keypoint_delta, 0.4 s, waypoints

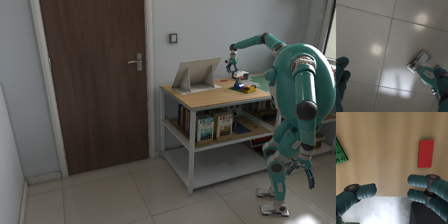R 595 602 2427, 2 100 -1, -43 2 90, 42, tips 0 -30 129, 12 29 131, -12 29 131. L 776 959 1301, 0 100 1, -53 -1 85, 126, tips 0 75 145, 12 -74 147, -12 -74 147. Base. Camera 1480, 0 38 93, 100 0 0

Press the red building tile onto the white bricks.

R500525510499501498499500508t500500500i500500500m500500500 L500500500 B500500500
